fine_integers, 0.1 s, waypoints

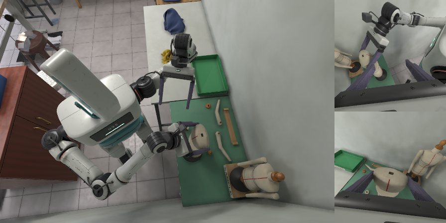R 415 307 1184, 23 74 -63, 95 -30 0, 115. L 238 281 1270, 49 -51 -71, -72 -69 0, 112. Base. Camera 498 75 1950, -33 21 -92, 58 81 -2
41503,30689,118427,-19749,-14563,-9433,11510,23753,28056,126966,24466,-10400,10096,11206,0,0,0

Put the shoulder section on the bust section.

41501,30689,115430,-19782,-14417,-9477,10511,23785,28037,126930,24397,-10490,10071,11206,-2,3,4
